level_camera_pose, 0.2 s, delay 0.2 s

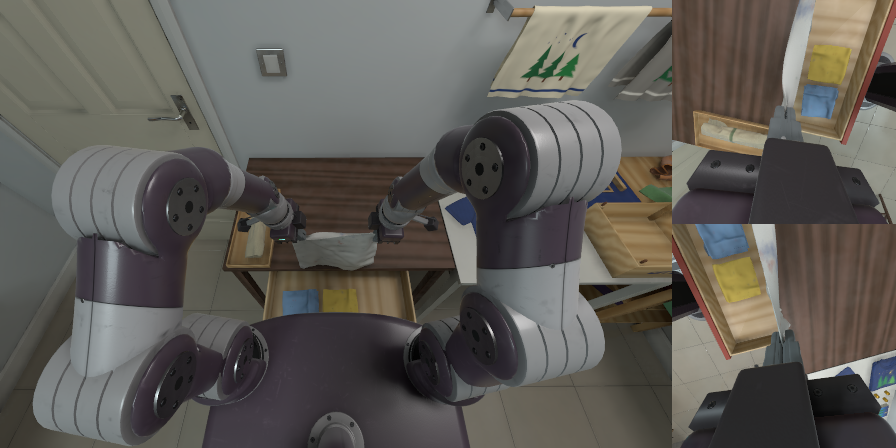R 114 611 354, -10 98 17, 1 -17 99, 5. L -97 613 358, 23 96 18, -1 18 -98, 2. Base. Head 0 57. Camera 1637, 0 84 54, 100 0 0
R528653338490598517501483599005 L476653339523596518499518402002 B500500500 E500500

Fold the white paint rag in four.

R528661336489598517501483599000 L476661337523596518499518402002
